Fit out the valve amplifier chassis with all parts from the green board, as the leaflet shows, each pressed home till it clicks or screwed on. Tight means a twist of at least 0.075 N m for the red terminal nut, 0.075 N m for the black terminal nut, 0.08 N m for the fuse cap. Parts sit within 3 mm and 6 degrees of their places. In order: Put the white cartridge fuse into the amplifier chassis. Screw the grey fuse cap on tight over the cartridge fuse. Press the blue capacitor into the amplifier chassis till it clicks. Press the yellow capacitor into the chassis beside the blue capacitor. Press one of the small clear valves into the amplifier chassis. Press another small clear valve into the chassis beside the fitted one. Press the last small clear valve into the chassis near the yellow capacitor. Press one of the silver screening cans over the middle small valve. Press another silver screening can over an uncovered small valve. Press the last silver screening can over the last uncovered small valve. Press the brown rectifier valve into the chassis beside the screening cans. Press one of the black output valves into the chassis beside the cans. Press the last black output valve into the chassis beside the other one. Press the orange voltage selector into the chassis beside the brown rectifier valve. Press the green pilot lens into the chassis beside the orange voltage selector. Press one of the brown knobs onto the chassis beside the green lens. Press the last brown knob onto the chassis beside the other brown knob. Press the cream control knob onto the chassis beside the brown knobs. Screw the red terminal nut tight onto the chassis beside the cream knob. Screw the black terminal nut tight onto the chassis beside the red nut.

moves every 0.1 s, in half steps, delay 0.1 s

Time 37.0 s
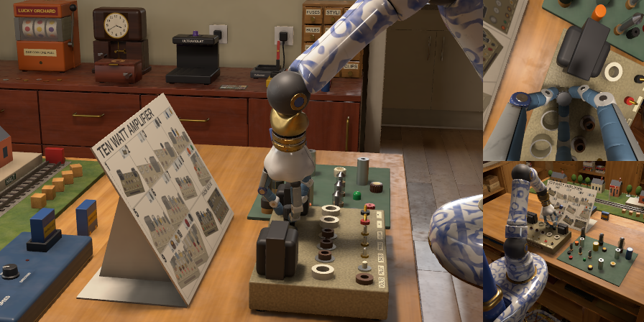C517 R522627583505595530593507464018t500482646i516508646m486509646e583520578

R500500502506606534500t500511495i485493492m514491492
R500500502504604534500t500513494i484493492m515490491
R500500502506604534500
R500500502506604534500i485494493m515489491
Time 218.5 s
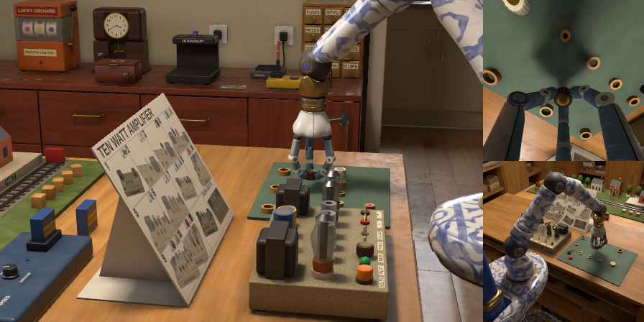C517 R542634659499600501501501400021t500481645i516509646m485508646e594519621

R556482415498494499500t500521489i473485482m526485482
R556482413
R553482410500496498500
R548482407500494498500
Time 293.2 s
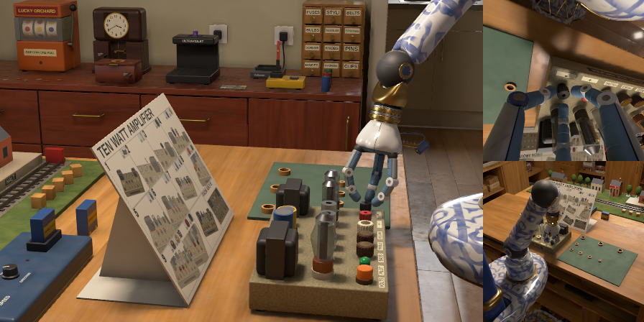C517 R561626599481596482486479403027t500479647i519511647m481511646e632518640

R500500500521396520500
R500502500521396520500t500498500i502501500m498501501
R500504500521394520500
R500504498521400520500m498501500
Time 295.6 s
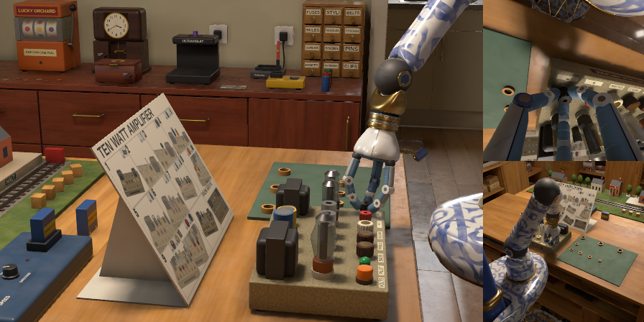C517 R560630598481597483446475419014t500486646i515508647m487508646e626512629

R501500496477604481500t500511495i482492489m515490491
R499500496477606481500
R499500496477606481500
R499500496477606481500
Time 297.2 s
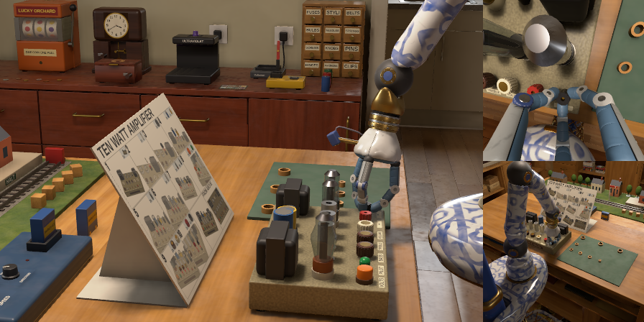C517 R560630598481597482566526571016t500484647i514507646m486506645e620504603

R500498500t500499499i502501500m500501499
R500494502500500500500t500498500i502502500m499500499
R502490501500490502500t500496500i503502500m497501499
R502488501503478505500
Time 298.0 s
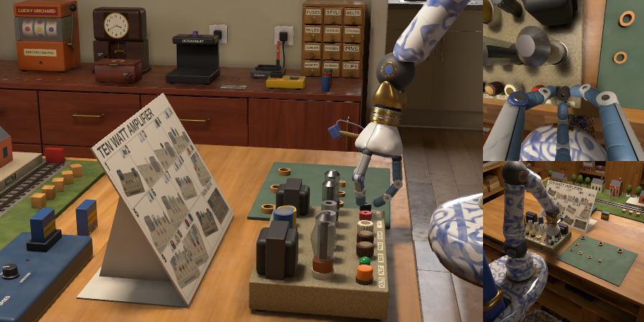C517 R561627598481597483556525579026t500478647i519510647m482509645e623503599

R500498500519394520500m499501501e504500507
R500498500521394520500m499501501
R500498500521394520500
R500500500521394520500
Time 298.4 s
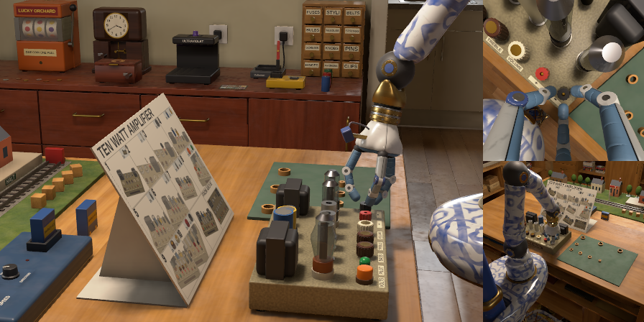C517 R561626599481597482470512595027t500478646i519511647m481511646e625503602

R500500500521394520500
R500500500521394520500
R500498500521394520500
R500498500521394520500
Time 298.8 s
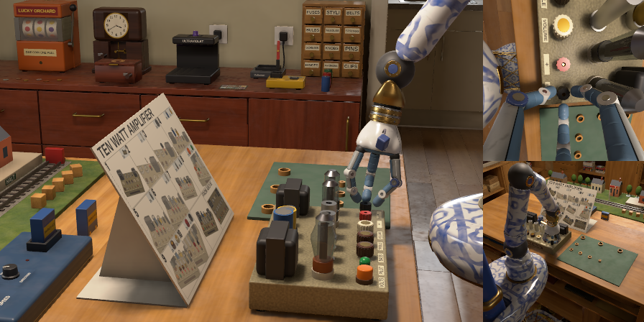C517 R561626598481597482411491545028t500478646i519511647m481511646e627505612

R500500500521394520500
R500500500521396520500e508514543
R500500500521396520500
R502500500521396520500
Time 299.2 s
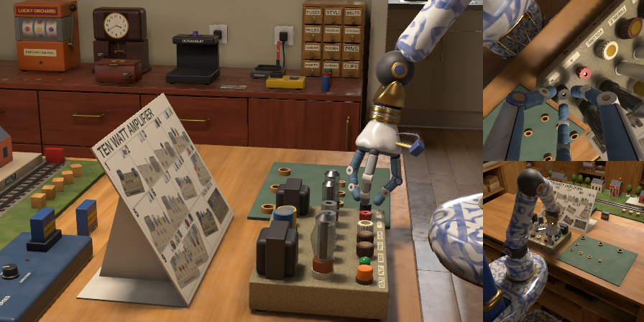C517 R561626599481597482409476466028t500478646i519511647m481511646e629508623

R500500500521396520500
R500500500521396520500
R500500498521394520500
R500500500521396520500
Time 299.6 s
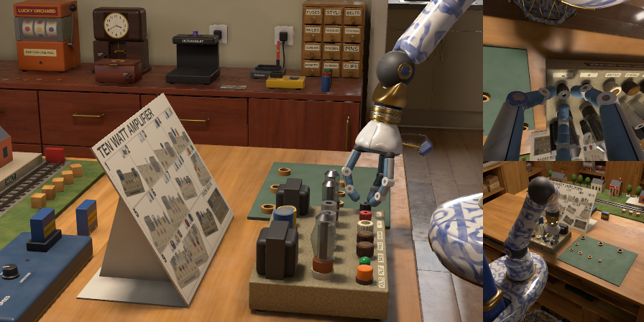C517 R561626599481596482467476409028t500478646i519511647m481511646e631516636

R500500500521396520500
R500500500521396520500
R500502500521396520500t500498500i502501500m499501500
R500504500521396520500
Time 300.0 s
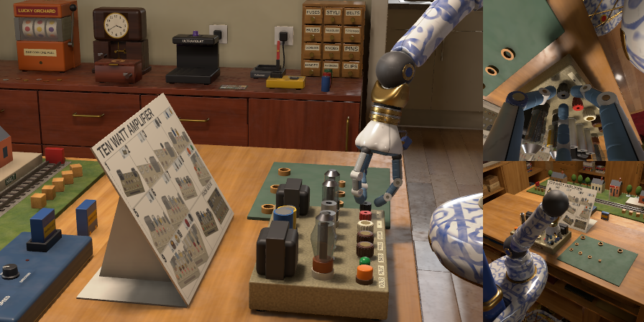C517 R561626599481596482545492411028t500478646i519511647m481511646e632527650

R500504498521400520500
R499508496516424515500m499500500
R497512497510452510500t500502500i497499500m502498500
R497512497508468506500t500504500i496498500m504497500
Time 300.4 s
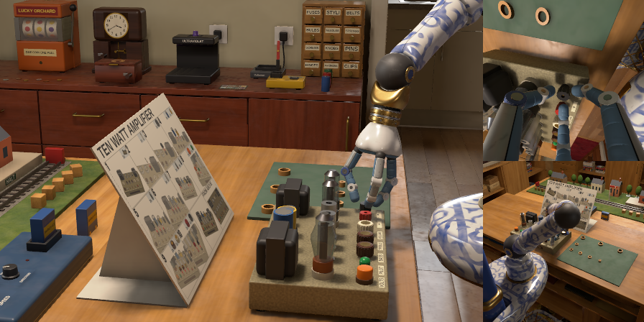C517 R561628598481596482590510456031t500476646i521512647m480512647e630535657

R500510498505474505500t500504500i496498500
R500506500503486503500t500504500i496497500m504498500
R500502500t500504500i496497500m504498500
R500500500500500500500t500504500i496497500m504498500
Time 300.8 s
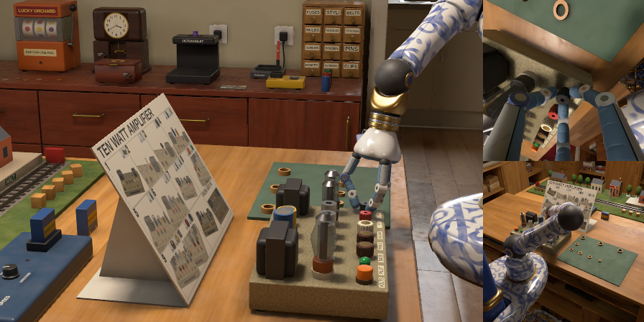C517 R560630598481596482595514471021t500481646i516509647m484509647e628536658

Rt500500501i499500500m504498500
Rt500502499i496498498m503498498
R500500498500508498500t500507497i490495495m509495495
R500500498492544492500t500510495i487492493m512493493
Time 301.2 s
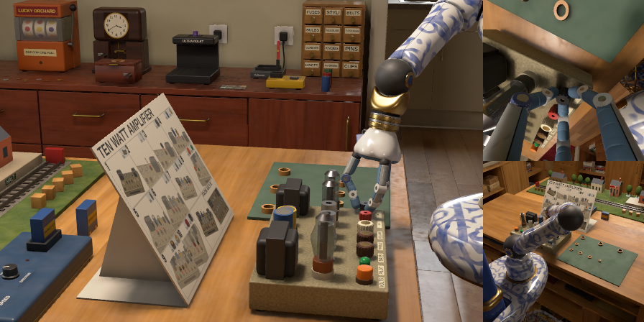C517 R560630598481597482594513469017t500483647i515508647m486508646e628536657

R500500500482584484500m511494494
R500500500479602480500i486493493m511493494
R500500500479606480500t500510495i484494492m513492492
R500498500479604480500t500511495i483493491m514490491
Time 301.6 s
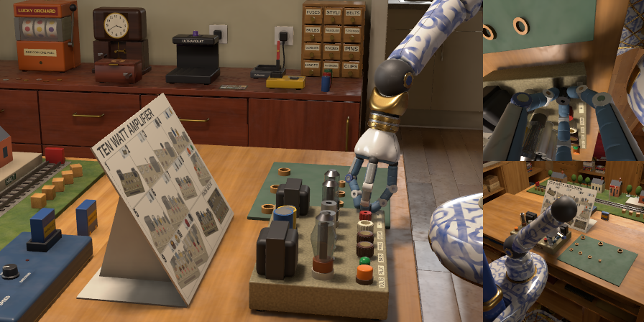C517 R560630598481597482560497420015t500484646i515506647m487508646e628529651

R500498500479606480500i482493490m515489490
R500500498479606480500
R500498498479606478500i481494490m514488490
R500498498477604481500
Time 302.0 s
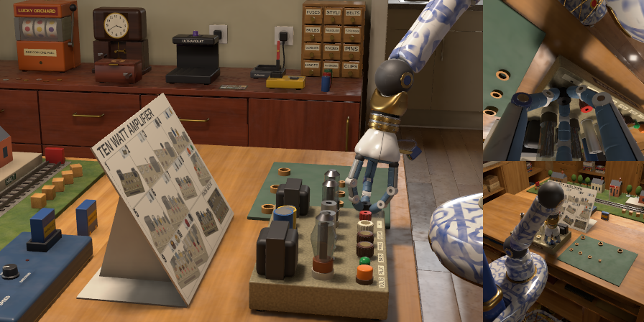C517 R560630598481597483484480403015t500485645i515506646m488509646e627517638

R500500498477604481500
R500500498477604481500
R500500498477606481500
R500500498479606480500i482495490m514487490
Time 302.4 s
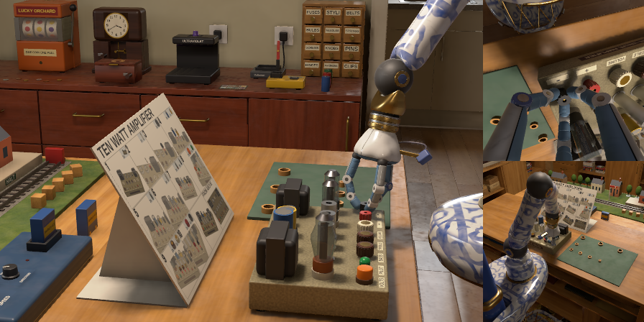C517 R560630598481597483413475458014t500485645i514506646m488509646e625509623

R500500500479606480500
R500500500477604481500
R500500500477604481500
R500500500477604481500i481496490m513487491
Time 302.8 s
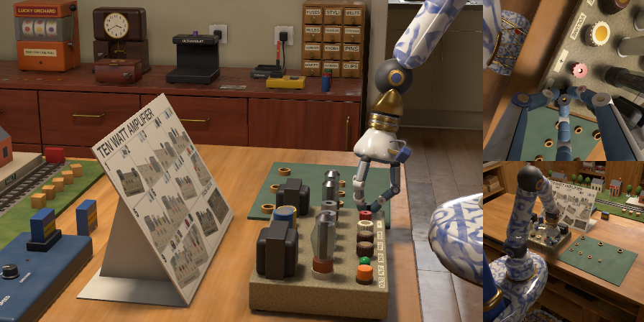C517 R560630598481597483408489537014t500484646i514506647m488508645e623506614

R500500498479604480500
R500500498479606480500
R500500498479604482500t500512494m512488493
R500500498479604482500
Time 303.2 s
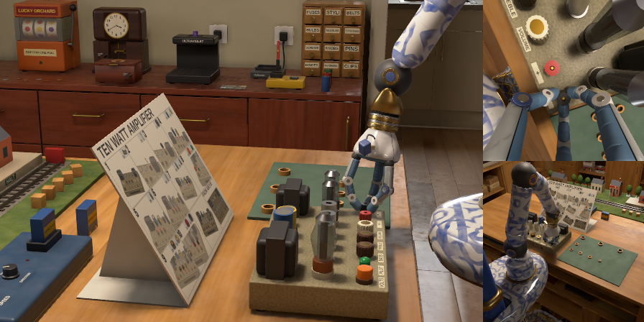C517 R560630598481597483463509592014t500484646i514506647m488508645e621504607

R500500500477606481500
R500502500477606481500i479499490m510485493
R500502498479602482500
R500500498485576487500i479500490m505481494
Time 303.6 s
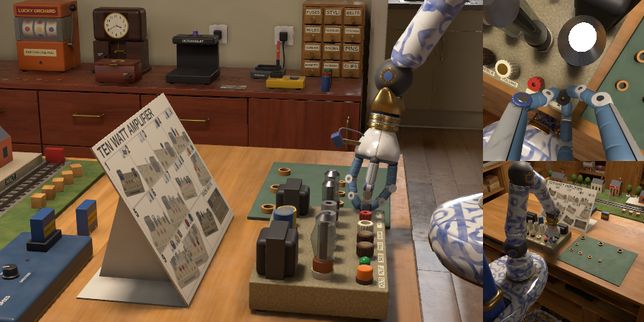C517 R560630598481597482540524588015t500484646i514505646m493513644e620504603

R500500500502488501500m504478494
Rt501513494i482502491m504477493
hold
Rt501513493i485499493
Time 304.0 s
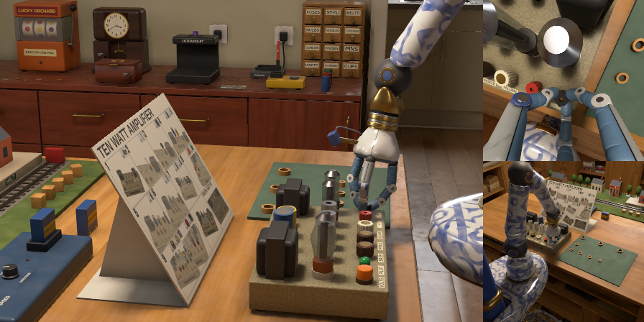C517 R560630599481597483536523590014t500483647i510507645m490511645e620504604

hold
Rt501514493
R504502493498508499500
R504504493495518495500
R504504491492522494500
R504504491492524494500
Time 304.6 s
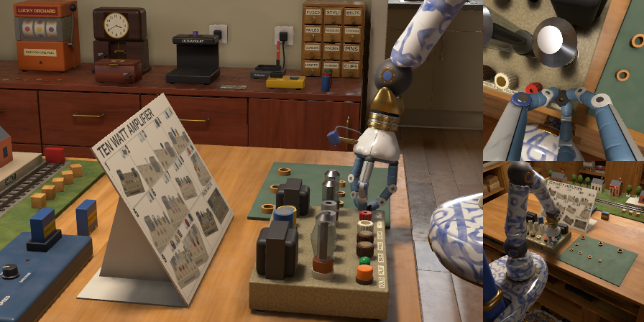C517 R560630599481597483545524586014t500483646i511506645m491512645e620504604

R504504491495516497500
R504504491
Rt501514493
hold
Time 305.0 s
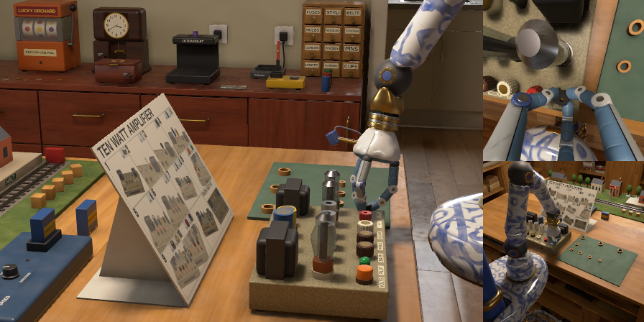C517 R560630598481597482553525581014t500484646i512506646m493513644e620504603

R500500498500500500500
Rt501514493i482501492
hold
hold
R500500500500500500500
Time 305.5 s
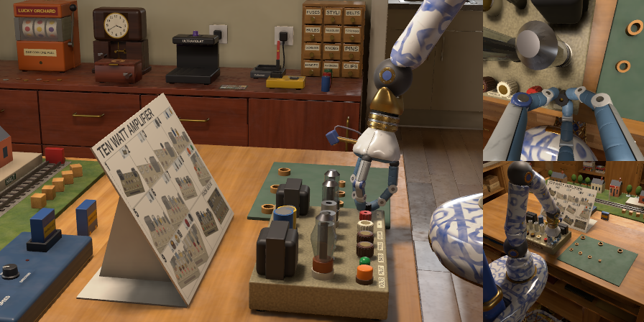C517 R560630599481597483554525580014t500484646i512506646m492513645e620504603

hold
hold
R500500498t501514492i487497493
Rt501515492i493494495
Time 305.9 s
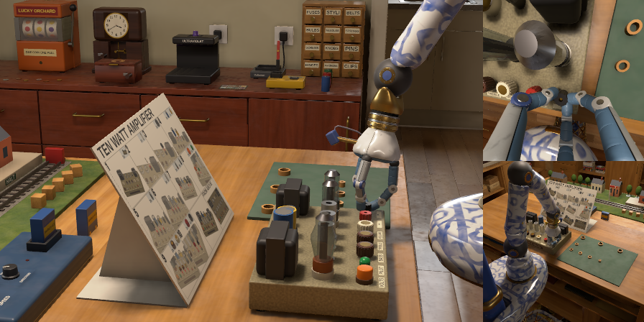C517 R560630599481597483554525580014t500482647i506511644m492512645e620504603

Rt501512494i495494497m506484494
Rt500505498i498498499m502495498
Rt500499500i500501500m499500500
Ri500501500m498500500
Rt500498500i501501500m498500501
Rt500498500i502501500m497500501
Rt500496500i503502500m495501501
Rt500498500m495500500
hold
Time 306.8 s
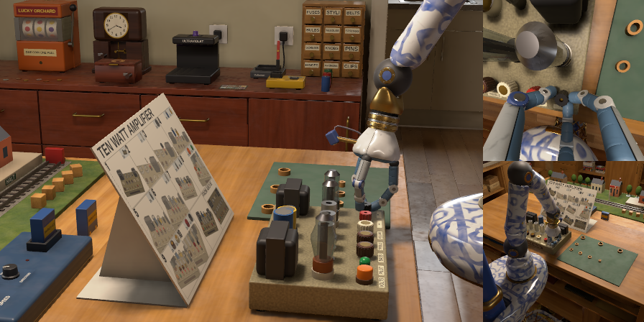C517 R560630599481597483554525580023t500478647i509514645m488515646e620504603

hold
Ri504500501m498499501
R503496497500496500500i506498501m497498501
R507492494500490500500i507498501m496498501
R507490494503480503500i505498501m497498501
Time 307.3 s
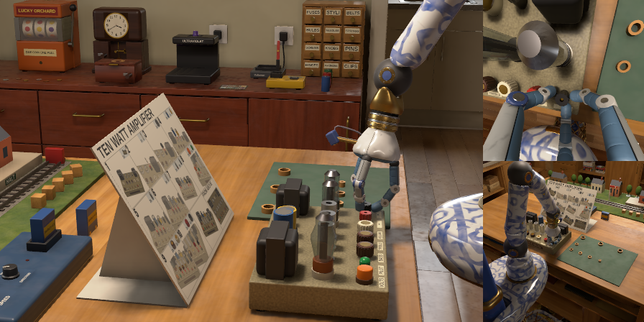C517 R560629598481597482552525582025t500478647i514513645m484513646e621503602

R504486499505472505500i503499501
R507468503503478503500m499499500
R511452502i501500500
R510462498i501500500e515498404
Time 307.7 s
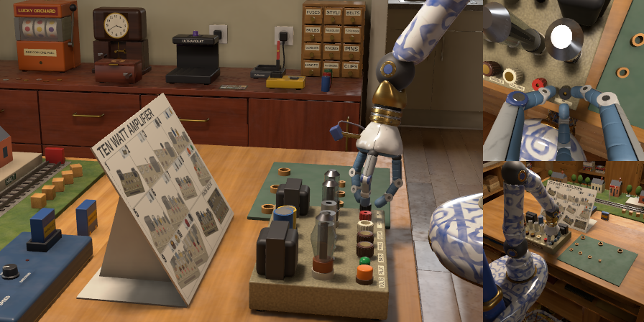C517 R562624598482597482538524589027t500478647i518511647m482511647e625502589

Rm499500500e497504443
Re488504466
Re486504466
Re482508459
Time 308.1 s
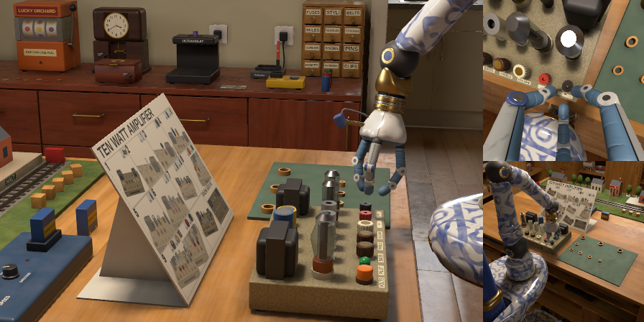C517 R563621598482597482538524589028t500478647i519511646m481511647e625503581

R504490501503496497500t500496500i504502500m497502500e487514435
R518456500511488493500t500491500i508504500m492505500e509526389
R534424494516480490500t500488500i510506500m490506500
R543410490518478488500i508504500
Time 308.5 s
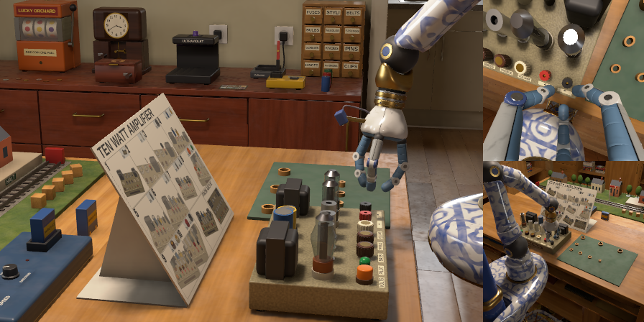C517 R565617598485598484535520591035t500474647i522513646m478513647e623506565

R548410495517478486500t500496500
R544416496515480486500e529546423
R538428495513484487500e508546437
R528448498507488488500e501530461
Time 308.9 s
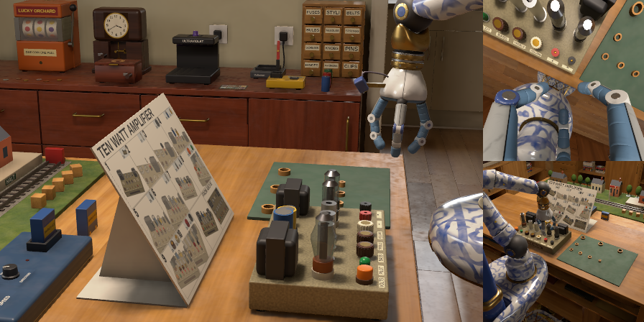C517 R575596596495600497520504598053t500465647i530517647m471517647e633520538

R516470500504492491500e501510487
R509486502
hold
hold
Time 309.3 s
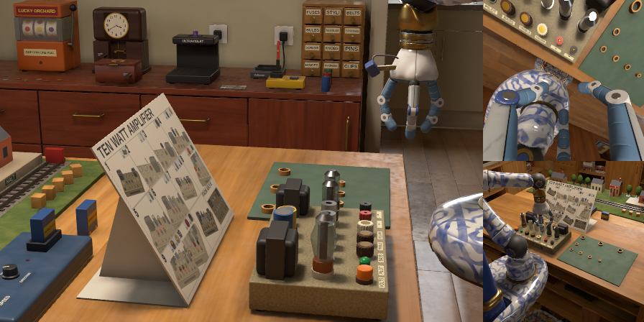C517 R579590596499600500515500599053t500465647i530517647m471517647e633521536

hold
hold
hold
hold
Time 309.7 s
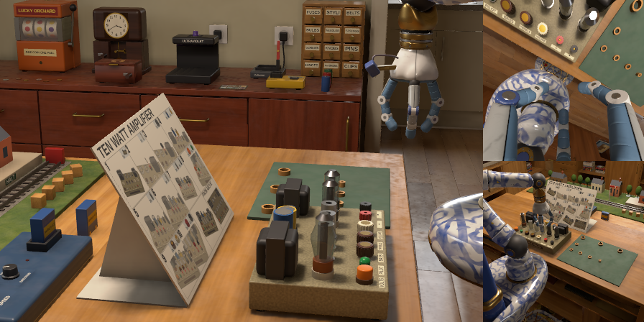C517 R579590596500600500515500599053t500465647i530517647m471517647e633521536

hold
hold
hold
hold
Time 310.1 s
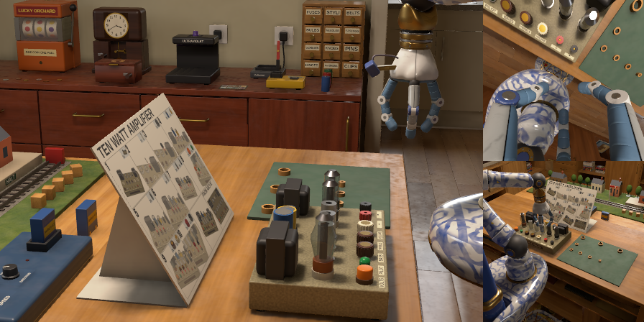C517 R579590596500600500515500599053t500465647i530517647m471517647e633521536

done
